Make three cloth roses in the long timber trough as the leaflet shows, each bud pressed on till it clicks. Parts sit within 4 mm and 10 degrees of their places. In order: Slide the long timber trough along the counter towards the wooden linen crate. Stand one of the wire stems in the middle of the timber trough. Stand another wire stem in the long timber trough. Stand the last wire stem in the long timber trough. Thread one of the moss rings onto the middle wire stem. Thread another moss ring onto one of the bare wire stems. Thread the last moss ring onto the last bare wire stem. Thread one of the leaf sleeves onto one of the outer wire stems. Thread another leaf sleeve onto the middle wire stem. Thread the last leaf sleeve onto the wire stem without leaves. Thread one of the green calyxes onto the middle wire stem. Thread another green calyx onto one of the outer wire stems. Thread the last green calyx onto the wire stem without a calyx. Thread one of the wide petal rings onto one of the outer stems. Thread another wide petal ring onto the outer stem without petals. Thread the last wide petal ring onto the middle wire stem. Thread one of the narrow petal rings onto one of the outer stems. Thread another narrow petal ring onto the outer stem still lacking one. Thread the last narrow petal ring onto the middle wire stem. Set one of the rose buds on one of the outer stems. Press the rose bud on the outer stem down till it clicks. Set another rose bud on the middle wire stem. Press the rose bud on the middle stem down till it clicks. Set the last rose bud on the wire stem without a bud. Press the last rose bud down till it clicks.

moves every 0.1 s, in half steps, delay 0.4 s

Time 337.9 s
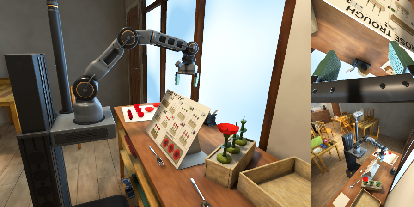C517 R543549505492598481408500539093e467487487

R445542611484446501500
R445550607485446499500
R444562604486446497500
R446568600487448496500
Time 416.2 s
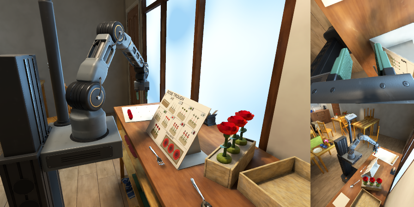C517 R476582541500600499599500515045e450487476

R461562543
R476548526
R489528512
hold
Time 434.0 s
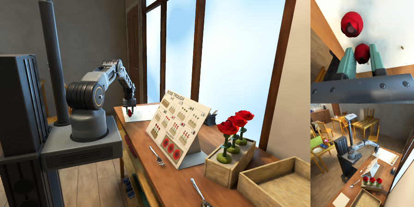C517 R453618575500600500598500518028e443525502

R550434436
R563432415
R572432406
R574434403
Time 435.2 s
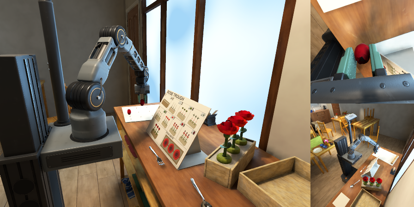C517 R484581535500600500598500518028e454483468

R575434404
R574434405
R576434406500500500500
R576436406
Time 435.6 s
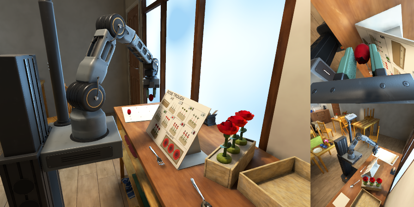C517 R500567516500600500598500518028e455475454

R577436404
R577436404
R582444404
R587454403
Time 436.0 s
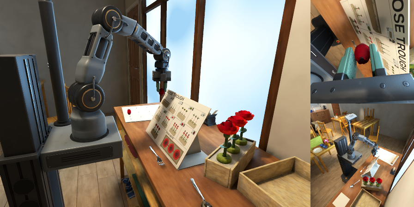C517 R515554496500600501598500517028e454472443

R594470402
R598486404
R601504405
R604518409
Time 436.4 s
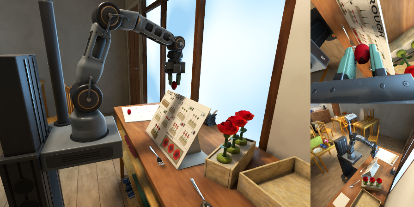C517 R531541476500600501598500517028e458472438

R604534413
R605544416
R604552418
R600554421
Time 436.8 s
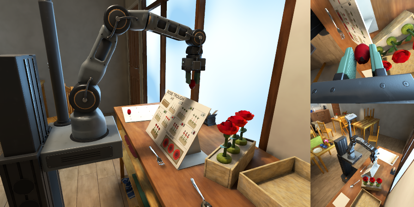C517 R551539456499600501598501517028e472478435

R592552428
R582548438
R561544455
R539540471
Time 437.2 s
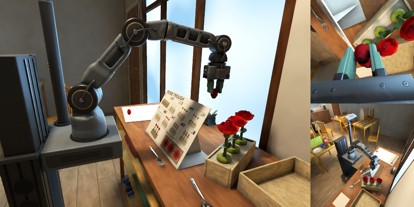C517 R572548439499600500598501517028e490493430

R518522487
R506508496
hold
hold
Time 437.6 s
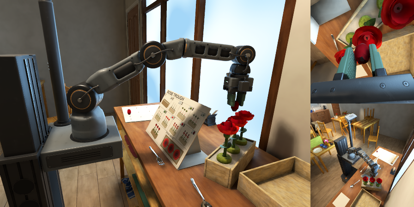C517 R587558427499600500598501517028e502510426

R500502500
R500506500
R500510500
R499512502
R499512502
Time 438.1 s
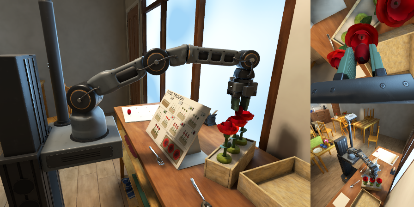C517 R588560426500600500598500517028e503511426

R499510502
R500512500
R500512500
R498512499
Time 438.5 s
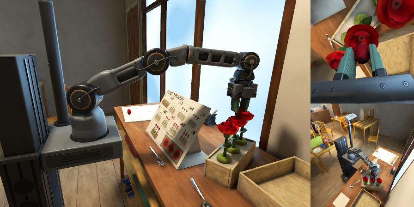C517 R588562426500600500598500517028e503511426

R498510499
R500510500
R500512500
R500512500
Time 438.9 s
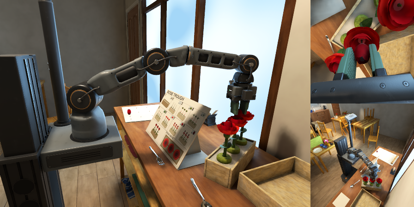C517 R588564426500600500598500517028e503511426

R500510500
R500508500
hold
hold
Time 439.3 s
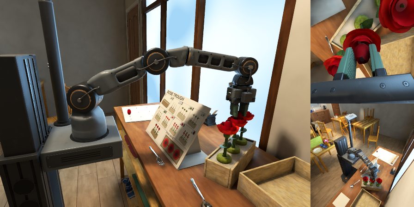C517 R588567426500600500598500517028e503511426

hold
R500500500500500500510
hold
hold
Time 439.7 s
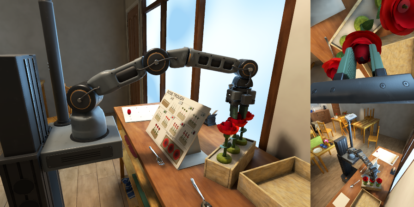C517 R588568426500600500598500517028e503511426

hold
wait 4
R500494500
R500482500
R500472500
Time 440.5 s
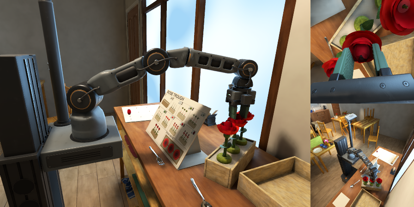C517 R588568426500600500598500517038e503511426

R501472498
R501482498
R501492498
R500498500
hold
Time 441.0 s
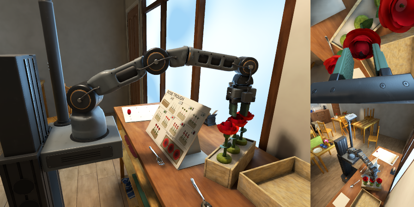C517 R588564426500600500598500517038e503511426

R500500500500500500462
hold
hold
hold
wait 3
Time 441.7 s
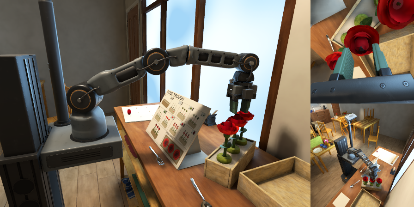C517 R588562426500600500598500517038e503511426

hold
hold
hold
R500504500
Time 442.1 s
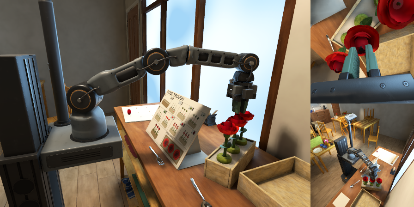C517 R588562426500600500598500517007e503511426

R500512500
R500518500
R500516500
R500514500
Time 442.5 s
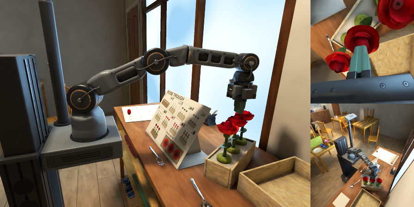C517 R588563426500600500598500517000e503511426

R500518500
R500520500
hold
hold
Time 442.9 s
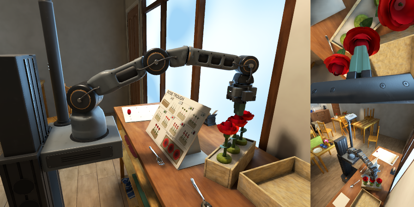C517 R588565426500600500598500517000e503511426

R499494502
R495472506501500503540
R472452520502500501540
R442446536503500499540
